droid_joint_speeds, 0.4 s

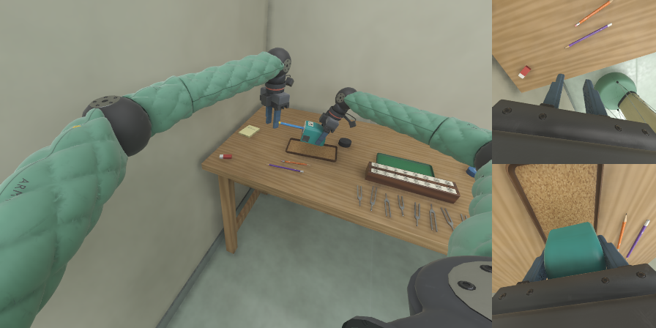R joints 59 75 -60 80 98 -74 130, 783 -717 84, 22 27 -94, -77 63 0, 74. L joints 93 -19 -86 54 90 -94 -10, 762 -442 233, 0 0 -100, -99 -12 0, 33. Torso joints 638. Camera 142 -47 609, 71 -33 -62, -42 -91 0

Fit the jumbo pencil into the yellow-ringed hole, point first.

[0.04, -0.08, -0.16, -0.07, -0.25, -0.03, 0.24, 0.42, 0.00, 0.00, 0.00, 0.00, 0.00, 0.00, 0.00, 0.70, -0.002]
